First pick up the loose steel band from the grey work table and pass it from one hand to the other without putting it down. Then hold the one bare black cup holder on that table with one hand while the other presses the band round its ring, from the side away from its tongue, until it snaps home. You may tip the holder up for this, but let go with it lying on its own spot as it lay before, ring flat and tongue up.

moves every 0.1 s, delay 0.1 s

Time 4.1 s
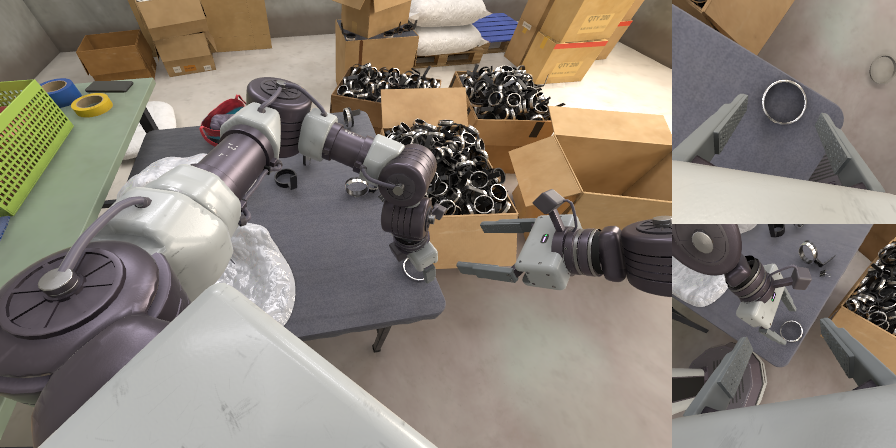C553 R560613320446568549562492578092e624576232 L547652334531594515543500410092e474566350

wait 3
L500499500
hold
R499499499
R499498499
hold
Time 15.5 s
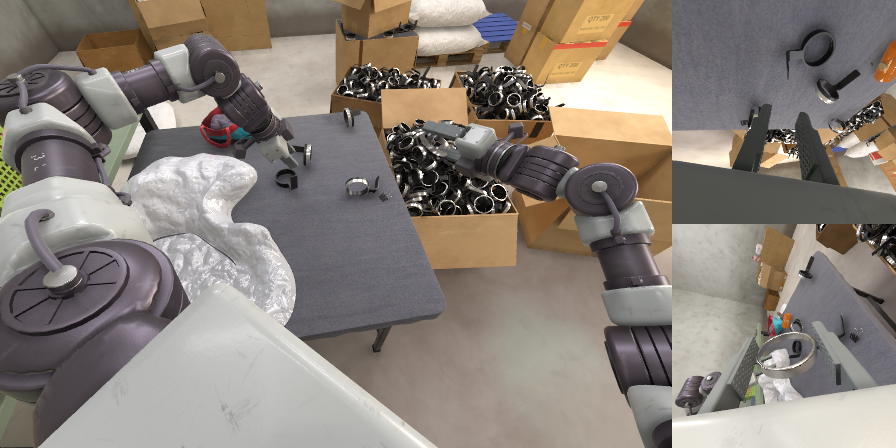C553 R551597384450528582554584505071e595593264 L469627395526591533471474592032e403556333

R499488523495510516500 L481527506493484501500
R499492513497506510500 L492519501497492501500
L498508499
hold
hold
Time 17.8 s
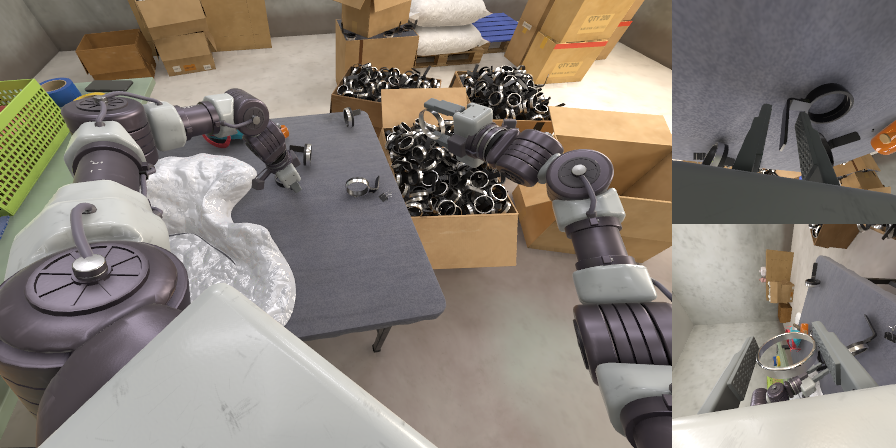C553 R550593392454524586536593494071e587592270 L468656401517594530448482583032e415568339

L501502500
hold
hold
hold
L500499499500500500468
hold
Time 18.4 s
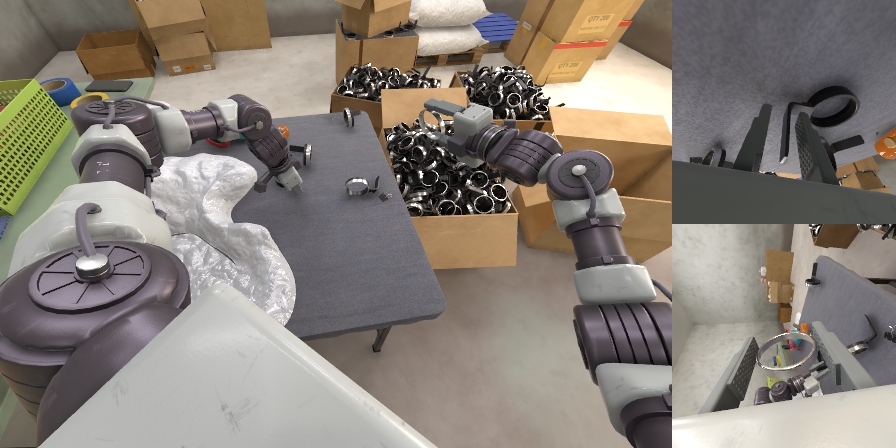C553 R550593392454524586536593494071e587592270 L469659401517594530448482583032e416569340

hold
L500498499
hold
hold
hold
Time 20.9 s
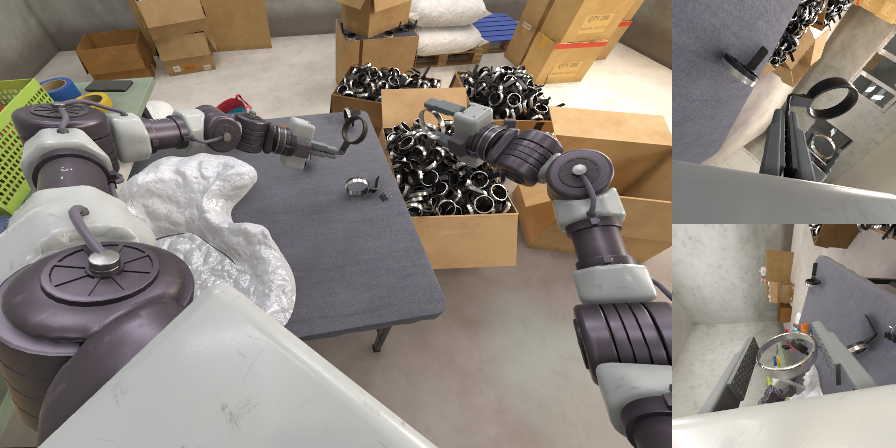C553 R550593392454524586536593494071e587592270 L504620396590538522533409525003e404566332

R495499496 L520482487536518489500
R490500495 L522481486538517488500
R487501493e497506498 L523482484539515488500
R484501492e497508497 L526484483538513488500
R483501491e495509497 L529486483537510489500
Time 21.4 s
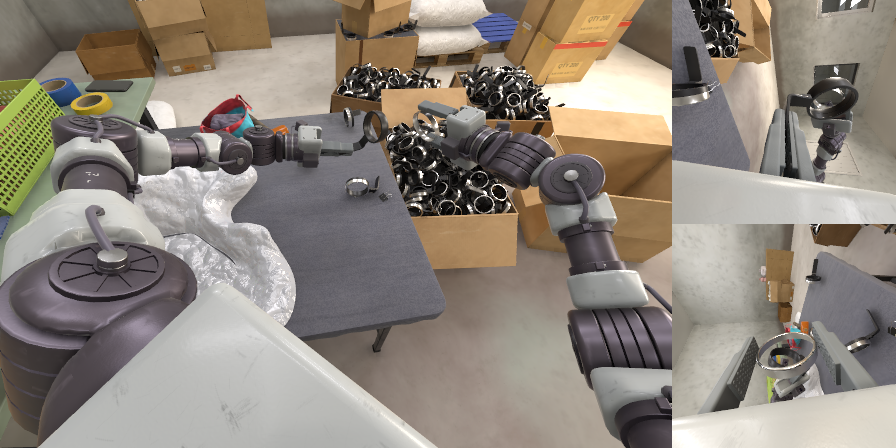C553 R546594390455524586536593494071e586594269 L514613390599511511515408463003e408572334

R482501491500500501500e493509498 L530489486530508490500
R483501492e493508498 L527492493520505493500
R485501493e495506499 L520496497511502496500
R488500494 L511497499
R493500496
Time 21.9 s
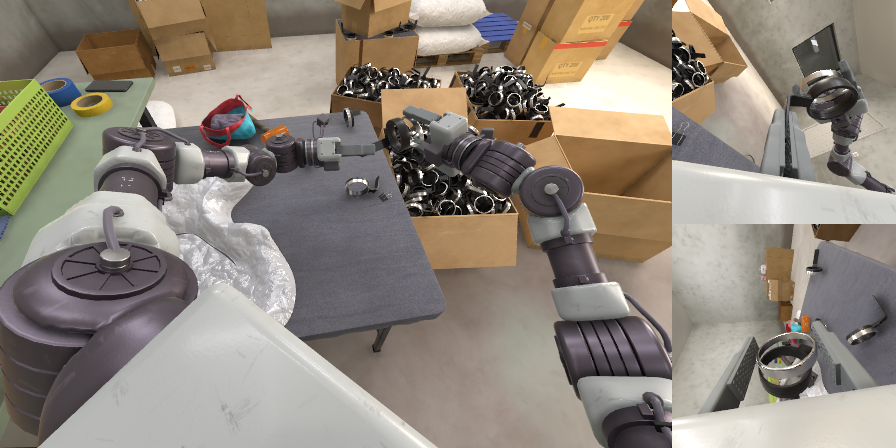C553 R538595387454523586536593493071e583599268 L527610386600496502499429430003e418579338

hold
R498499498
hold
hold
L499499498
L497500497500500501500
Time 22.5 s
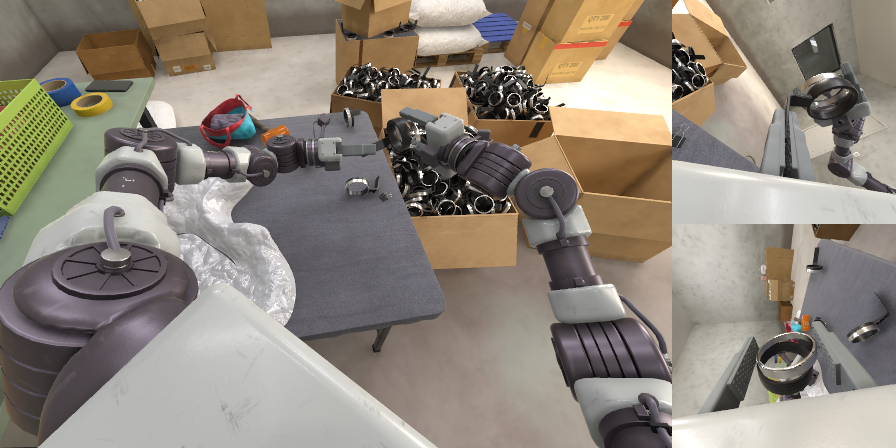C553 R537595387455523586535593493071e583599268 L526609386600496502499429430003e418580338

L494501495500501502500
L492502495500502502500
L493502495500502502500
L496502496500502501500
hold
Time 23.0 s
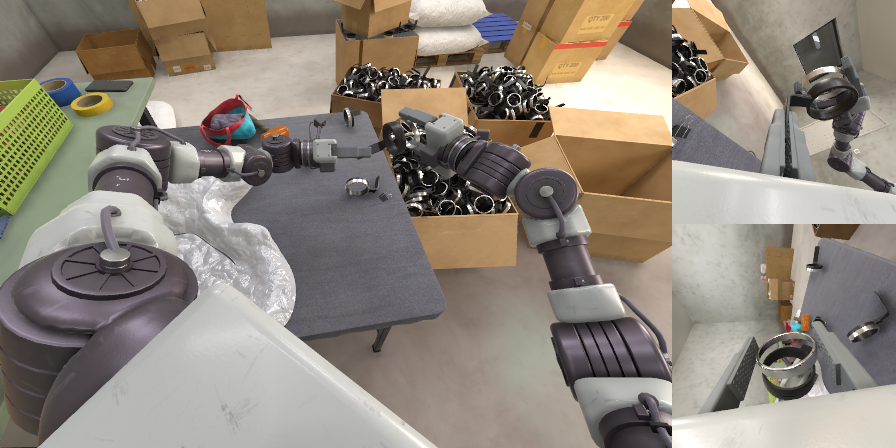C553 R537595387454523586536593494071e583599268 L523611385600499500499429430003e416578338

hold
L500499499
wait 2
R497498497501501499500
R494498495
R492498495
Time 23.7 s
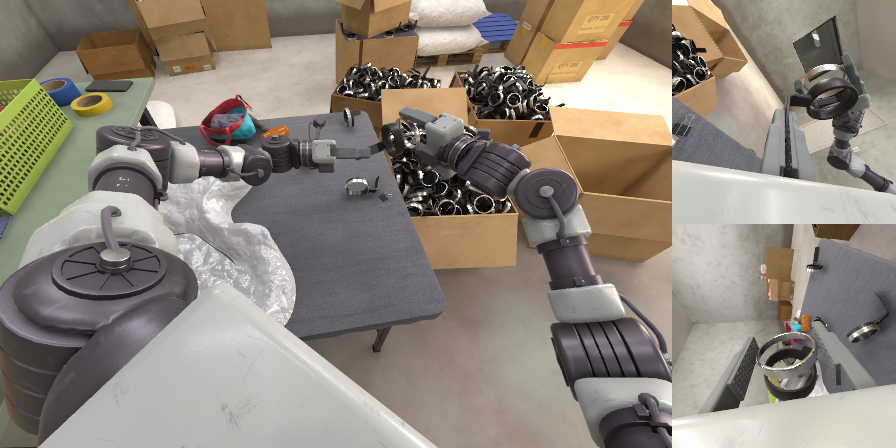C553 R536595387455523586536593494071e583599268 L523611385600499499499429430003e416578337

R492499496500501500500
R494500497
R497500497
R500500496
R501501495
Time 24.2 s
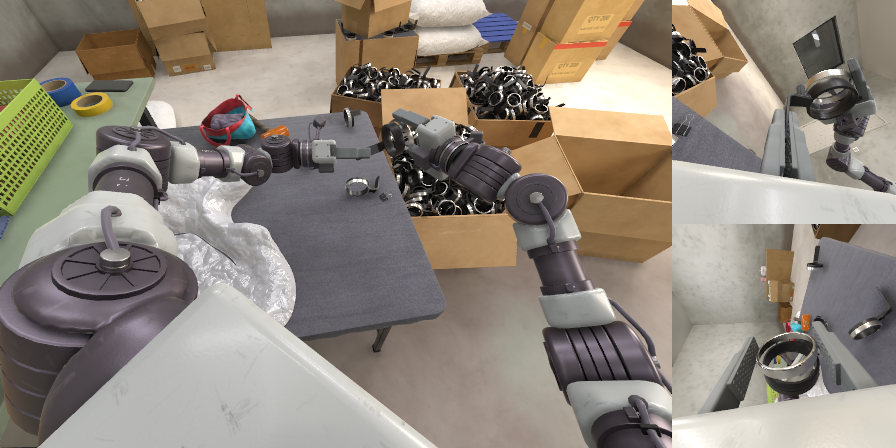C553 R533595385456523587536593493071e582601267 L523611385600499499499429430003e417578337

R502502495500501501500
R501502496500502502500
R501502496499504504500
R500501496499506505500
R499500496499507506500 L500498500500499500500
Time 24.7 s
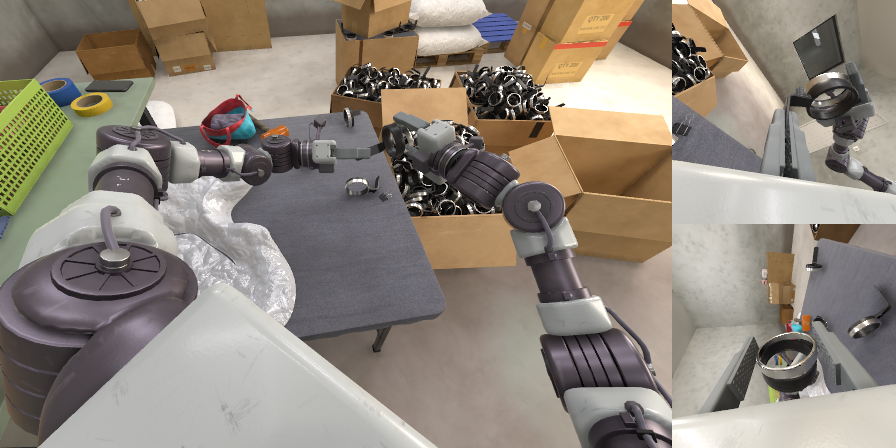C553 R533596384459522588532594491071e580605265 L523611384600499499498429430003e417578338

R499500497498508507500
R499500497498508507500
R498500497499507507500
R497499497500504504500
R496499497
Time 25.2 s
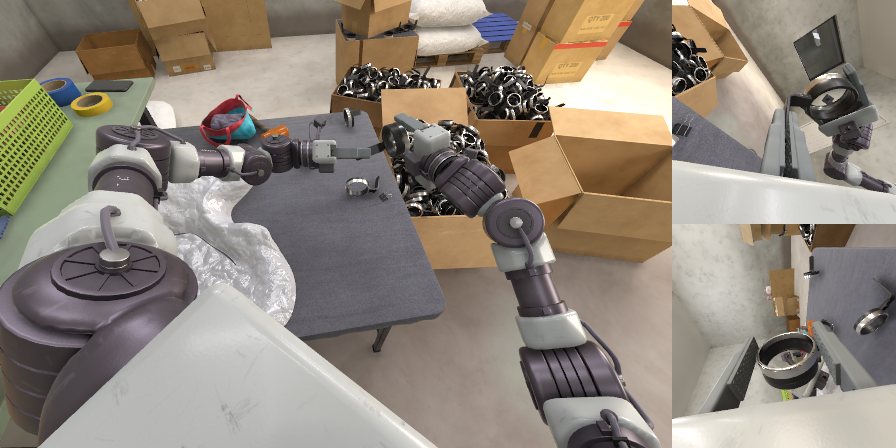C553 R533597383468520593520597486071e575611263 L523611384600499499499429429003e417578338

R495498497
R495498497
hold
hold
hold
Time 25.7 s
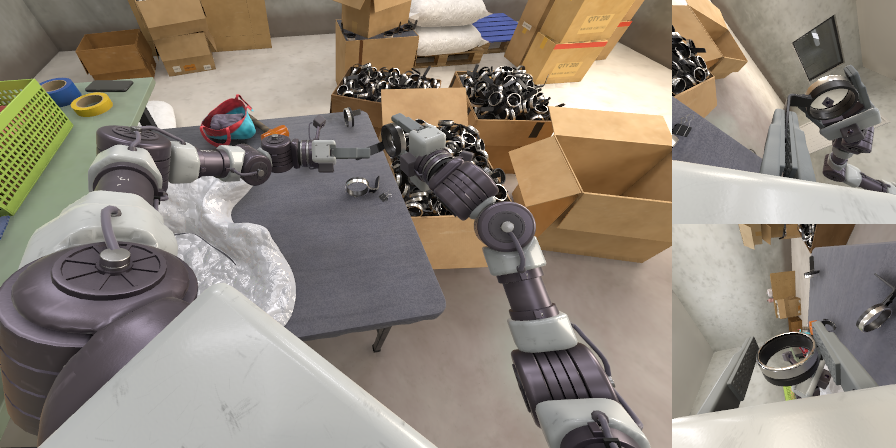C553 R531597383469520593520597485071e574611263 L523611384600498499498429429003e417578338

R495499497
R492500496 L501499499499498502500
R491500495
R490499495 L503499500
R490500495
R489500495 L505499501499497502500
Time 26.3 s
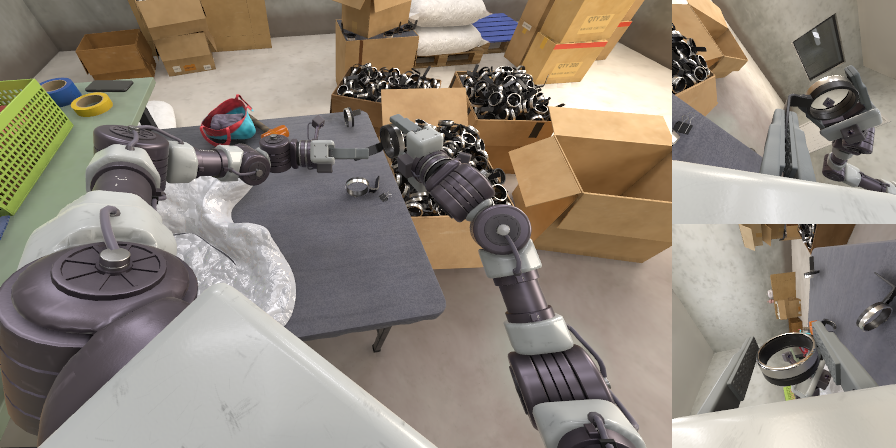C553 R530597383470520593520597485071e573612262 L522611384600499499498429429003e416578337

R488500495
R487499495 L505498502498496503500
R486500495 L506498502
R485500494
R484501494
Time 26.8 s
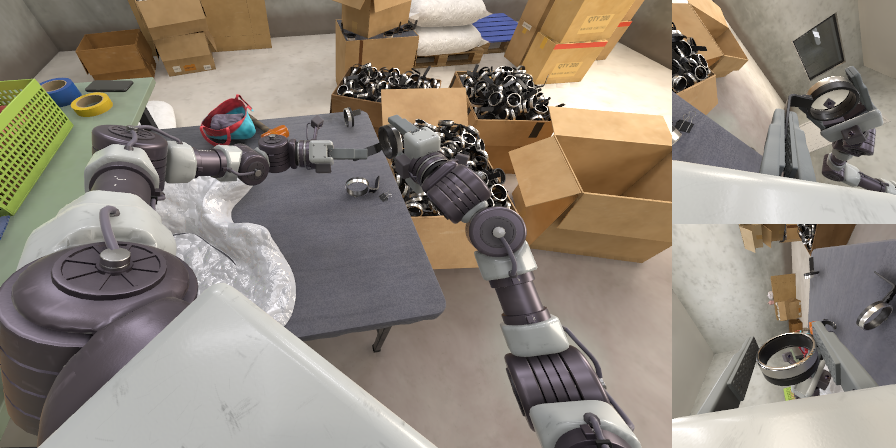C553 R530597382471520594519597485071e572613262 L521611384600499498498429430003e416578337

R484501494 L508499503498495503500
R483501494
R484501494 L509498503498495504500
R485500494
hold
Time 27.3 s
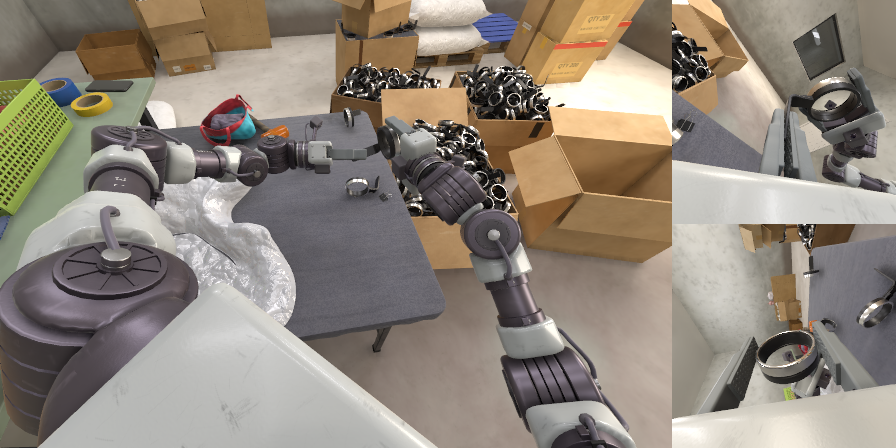C553 R528597382472520594519597485071e571614262 L521612384600499499499429429004e415578337

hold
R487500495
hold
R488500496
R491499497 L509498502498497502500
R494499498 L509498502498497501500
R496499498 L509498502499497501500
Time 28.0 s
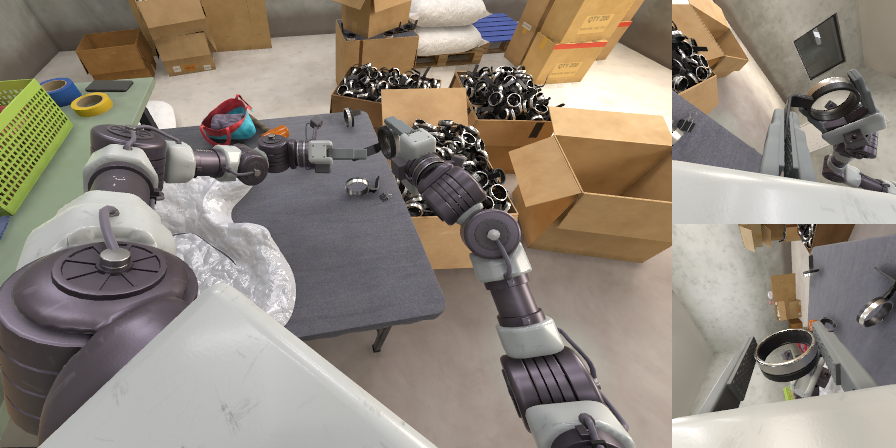C553 R528597382471520594519597485071e571614262 L521611384600499499498429429003e415578337

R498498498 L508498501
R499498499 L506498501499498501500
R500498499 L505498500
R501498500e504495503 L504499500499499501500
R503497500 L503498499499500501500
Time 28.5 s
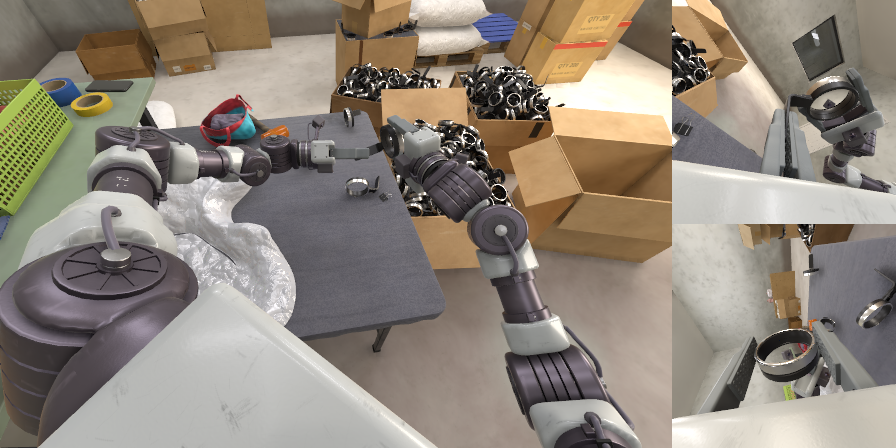C553 R529597382469521593519597485071e573612262 L523611384600498499498429429003e416578337

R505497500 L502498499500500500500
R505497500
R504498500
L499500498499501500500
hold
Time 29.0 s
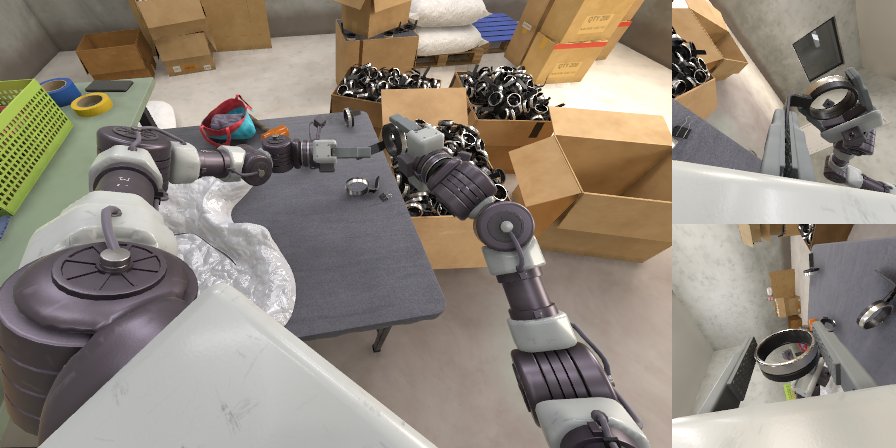C553 R530597383468521592519597485071e574611263 L524611385600498500499430429003e417578338

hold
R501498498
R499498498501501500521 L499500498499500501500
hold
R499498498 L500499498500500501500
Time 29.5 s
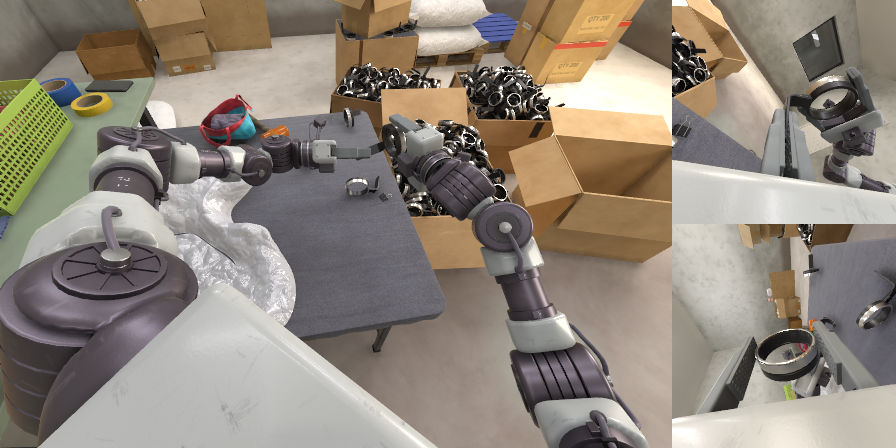C553 R530597383469520593519597485079e574612263 L523611385600499500499429430003e417578338

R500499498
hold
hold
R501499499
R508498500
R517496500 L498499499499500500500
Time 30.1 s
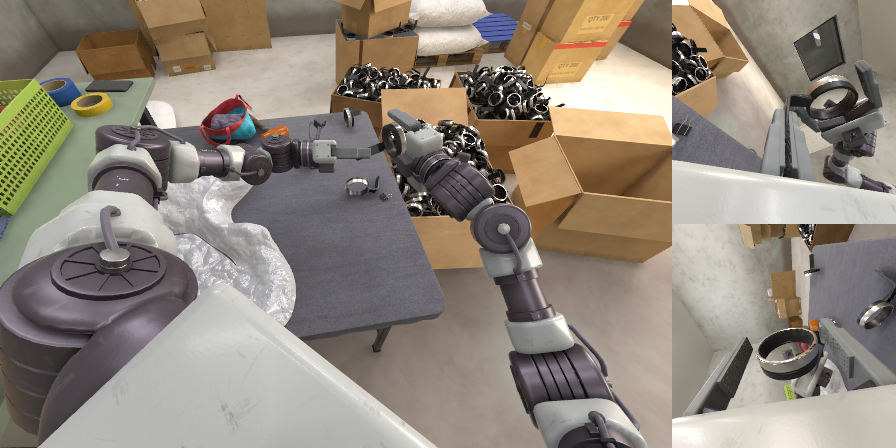C553 R530597383469520593519597485092e574612262 L523611385600499499499429430003e417578338

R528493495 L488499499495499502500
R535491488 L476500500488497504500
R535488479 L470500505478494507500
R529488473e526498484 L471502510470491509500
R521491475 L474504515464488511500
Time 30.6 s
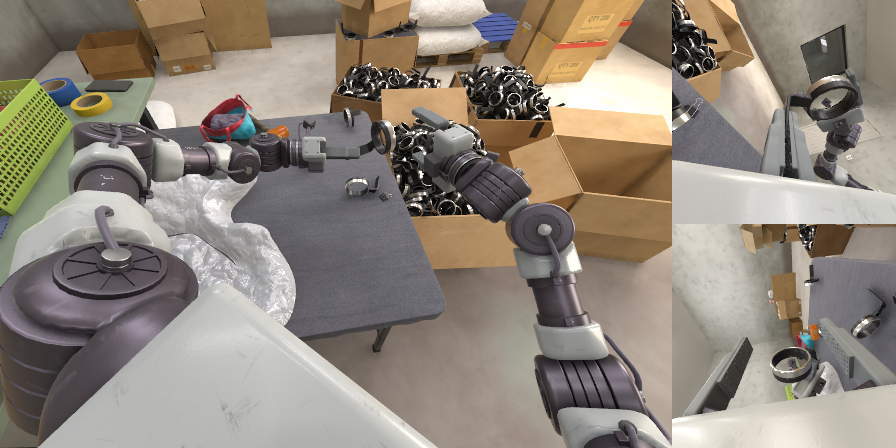C553 R545593378469520593519597485092e584611257 L514612386600506505508416447003e408573334

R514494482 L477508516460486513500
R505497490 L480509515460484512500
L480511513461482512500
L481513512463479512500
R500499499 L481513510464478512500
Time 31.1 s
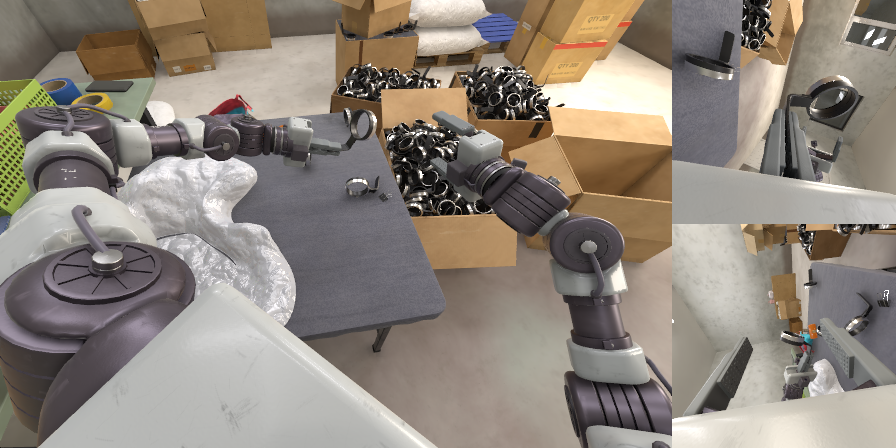C553 R549591372469520593519597485092e588611254 L504616394594531517530405510003e403566332

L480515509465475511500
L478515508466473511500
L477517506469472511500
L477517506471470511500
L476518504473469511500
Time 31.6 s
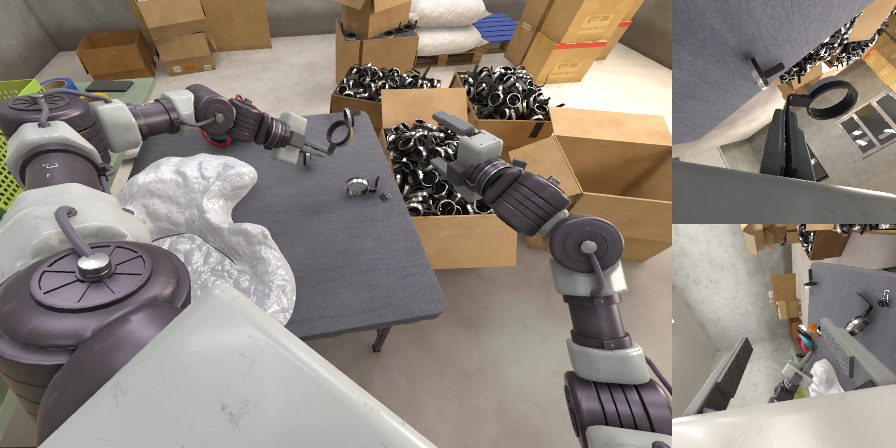C553 R549591372469520593519597485092e588611254 L492625399572564527524441577003e402561332

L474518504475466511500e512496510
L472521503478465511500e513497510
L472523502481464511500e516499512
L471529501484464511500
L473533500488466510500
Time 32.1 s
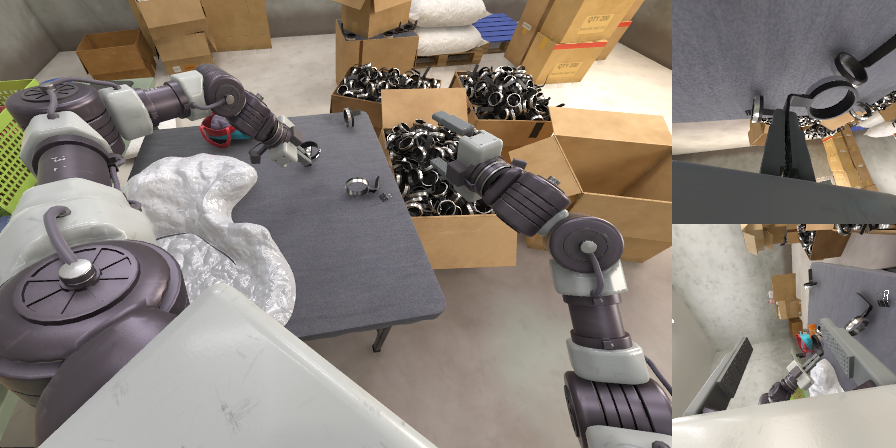C553 R549591372469520593519597485092e588611254 L480635401544584531482474595003e407560335

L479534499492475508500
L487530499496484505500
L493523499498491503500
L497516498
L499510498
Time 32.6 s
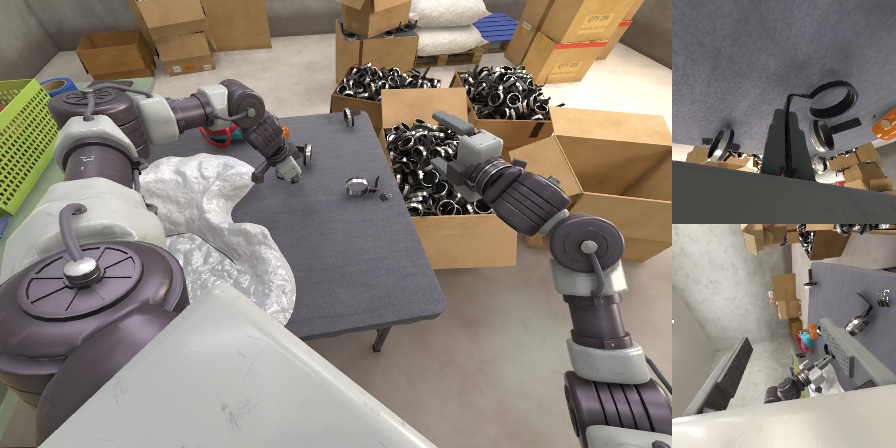C553 R549591372469520593519597485092e588611254 L471650401521592532449483584003e413565339

L500507499500499500500
L500504499
L501503499
L500501499
hold
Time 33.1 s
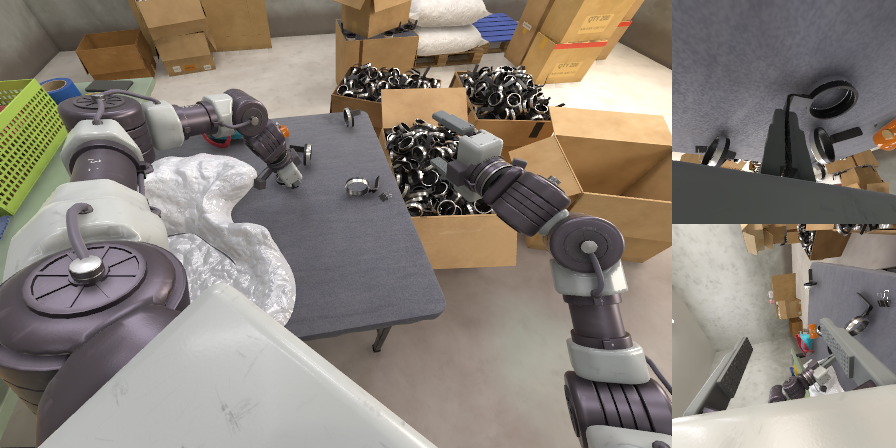C553 R549591372469520593519597485092e588611254 L470655401520593532447483583003e414566339

hold
hold
L500500499
L500501499
L500499499
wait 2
